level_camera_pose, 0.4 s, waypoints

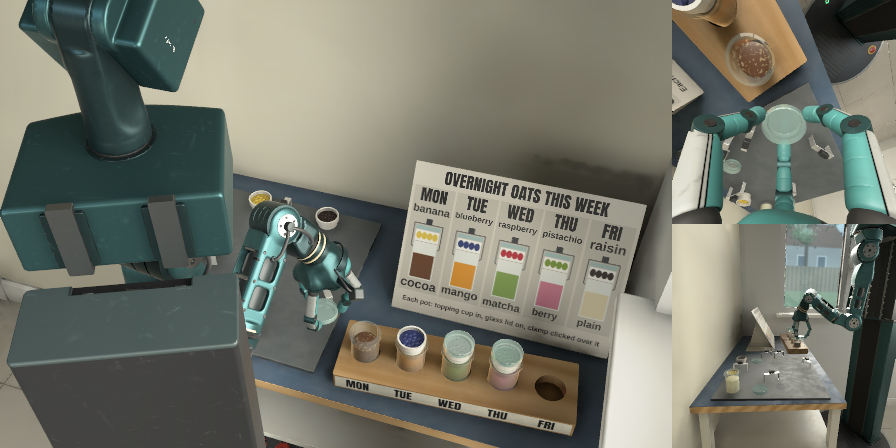R -47 1081 892, -1 100 1, -98 -1 -18, 49, tips 0 -32 152, 29 16 152, -28 16 152. Base. Camera 2012, -2 70 72, 100 2 0
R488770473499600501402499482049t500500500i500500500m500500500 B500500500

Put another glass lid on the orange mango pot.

R513767466500600500401500489034t500506498i491494497m510495496
